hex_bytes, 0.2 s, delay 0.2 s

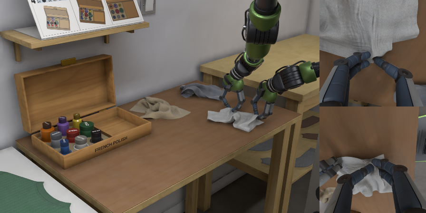R 405 680 1529, -21 96 18, 53 27 -81, 0, tips 0 -4 141, 12 6 144, -12 6 144. L 318 693 1637, 1 100 -1, -86 1 50, 9, tips 0 12 142, 12 -13 144, -12 -14 144. Base. Camera 1527, 0 39 92, 100 -1 0

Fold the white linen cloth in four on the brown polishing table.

800800800800800800FFF800800800800800800800800800800800800800800800D008007DF7FF80080281180080480E800800800
